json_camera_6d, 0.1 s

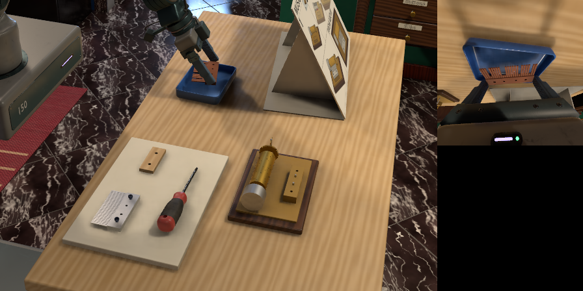R -18 -188 1713, 52 72 46, 7 -57 82, 99. Base. Camera 898, 4 -81 -58
{"arm": {"position": [-0.018, -0.188, 1.713], "rotation": [-0.852, 0.390, 0.349, 0.072, -0.574, 0.816], "gripper": 0.099}, "base": [0.000, 0.000, 0.000]}

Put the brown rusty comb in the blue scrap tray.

{"arm": {"position": [-0.016, -0.172, 1.725], "rotation": [-0.859, 0.387, 0.334, 0.061, -0.572, 0.818], "gripper": 0.090}, "base": [0.000, 0.000, 0.000]}
